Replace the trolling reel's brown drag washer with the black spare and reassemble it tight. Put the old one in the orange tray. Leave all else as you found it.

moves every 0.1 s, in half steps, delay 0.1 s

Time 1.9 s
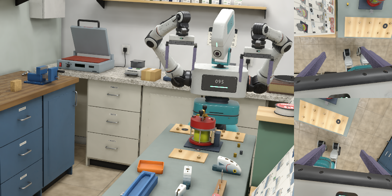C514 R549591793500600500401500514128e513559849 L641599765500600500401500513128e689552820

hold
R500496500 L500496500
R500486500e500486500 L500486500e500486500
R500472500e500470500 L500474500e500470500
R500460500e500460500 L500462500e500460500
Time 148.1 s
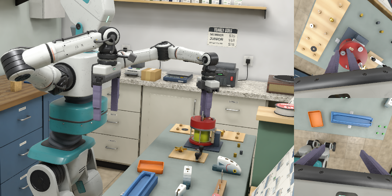C514 R471601591500600500468500405128e406557563 L576633722500600500530500404027e526567777

L500500500500606500482
L500500500500564500500e500500500
L500500500500522500500
hold
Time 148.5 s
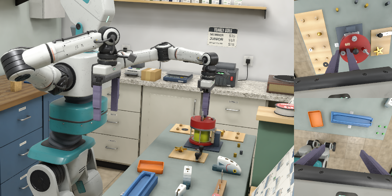C514 R471601591500600500468500405128e405557563 L576633722500600500469500405018e526568777

hold
hold
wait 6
L499498497500452500500
L499498497500402500500
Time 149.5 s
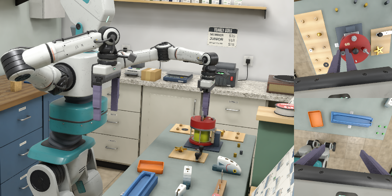C514 R471601591500600500468500405128e406557563 L576633722500600500473500404017e526568777

L499498497500388500500e498486496
L498498499500388500500
L498498499500388500500
L498498499500386500500
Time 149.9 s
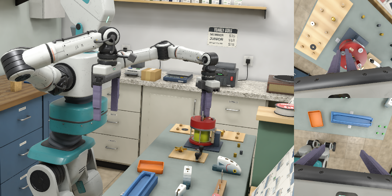C514 R471601591500600500468500405128e406557563 L576633722500600500555500417017e525566777

L499498497500386500500
L499498497500388500500
L499498497500388500500e498488496
L498498499500386500500
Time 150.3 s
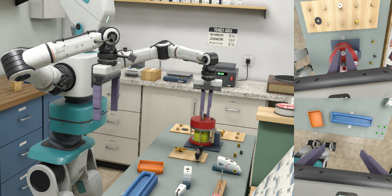C514 R471601591500600500468500405128e406557563 L576633722500600500599500488017e525565777

L498498499500386500500
L498498499500386500500
L499498497500386500500e498486496
L499498497500388500500
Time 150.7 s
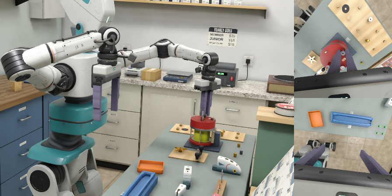C514 R471601591500600500468500405128e406557563 L576633722500600500573500569017e525563776

L498498499500388500500
L498498499500386500500
L498498499500386500500e495484497
L499498497500388500500
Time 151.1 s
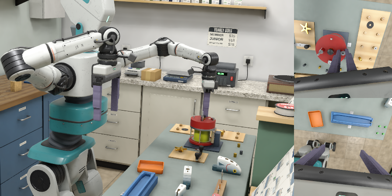C514 R471601591500600500468500405128e406557563 L576633722500600500505500600017e525561776

L499498497500388500500
L499498497500386500500
L498498499500386500500
L498498499500388500500
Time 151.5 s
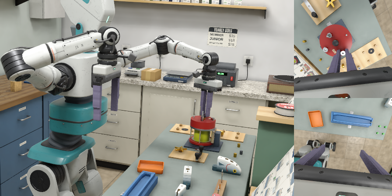C514 R471601591500600500468500405128e406557563 L576633722500600500420500560017e524558775

L498498499500388500500e496482492
L499498497500394500510
L499498497500434500500
L499498497500478500500
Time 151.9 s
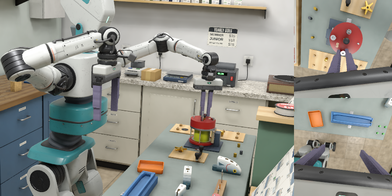C514 R471601591500600500468500405128e406557563 L576633722500600500401500485017e523555773

hold
hold
hold
hold
hold
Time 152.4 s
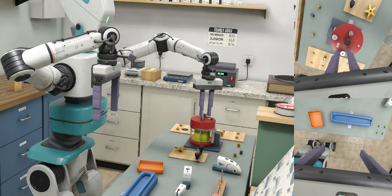C514 R471601591500600500468500405128e406557563 L576633721500600500402500481027e523555773

hold
hold
hold
L501502503
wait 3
L500500500500548500500
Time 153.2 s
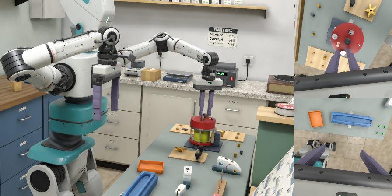C514 R471601591500600500468500405128e406557563 L576633722500600500402500482027e523555773

L500500500500596500500
L500500500500612500500
L500500500500612500500
L500500500500612500500
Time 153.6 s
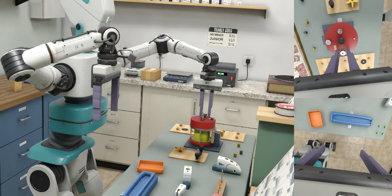C514 R471601591500600500468500405128e406557563 L576633722500600500408500538027e524557774

L500500500500614500500e499504504
L500500500500614500500
L500498500500614500500
L500500500500614500500
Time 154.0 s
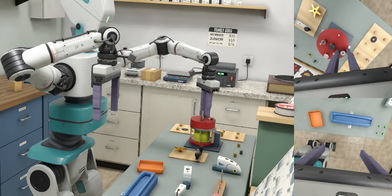C514 R471601591500600500468500405128e406557563 L576633722500600500470500595027e524559775

L500500500500612500500
L500500500500612500500
L500502500499614502500e501506503
L500500500499614502500
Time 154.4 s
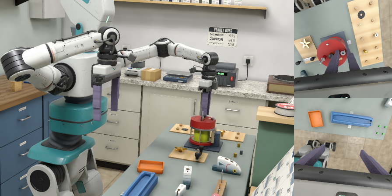C514 R471601591500600500468500405128e406557563 L576633722500600500553500585027e525562776

L500500500500612500500
L500500500500612500500
L500500500500614500500
L500500500500614500500
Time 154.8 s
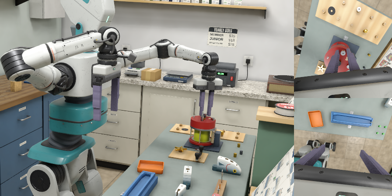C514 R471601591500600500468500405128e406557563 L576633722500600500599500514027e525564776

L498502499500612500500e499502502
L500500500500612500500
L500498500500614500500
L500500500500614500500
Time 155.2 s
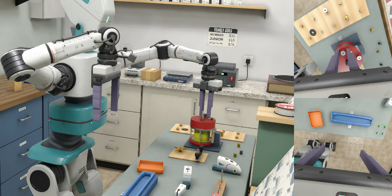C514 R471601591500600500468500405128e406557563 L576633722500600500575500434027e525565777

L500500500500612500500
L500500500500612500500e500500500
L502500501500606500481
L500500500500566500500
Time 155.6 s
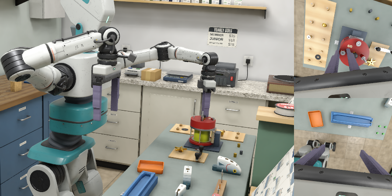C514 R471601591500600500468500405128e406557563 L576633722500600500498500400027e525567777

L500502500502522501500
L500500500
hold
hold
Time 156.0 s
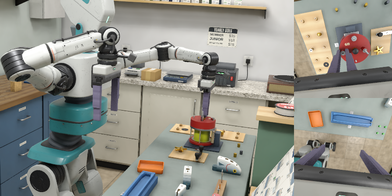C514 R471601591500600500468500405128e406557563 L576633722500600500468500405017e526567777

hold
hold
L500500500500452500500
L500500500500404500500
L500500500500388500500
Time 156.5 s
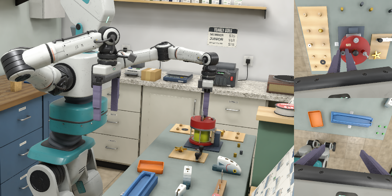C514 R471601591500600500468500405128e406557563 L576633722500600500494500400016e526567777

L500500500500386500500
L500500500500386500500e498488499
L500500500500388500500
L500500500500388500500
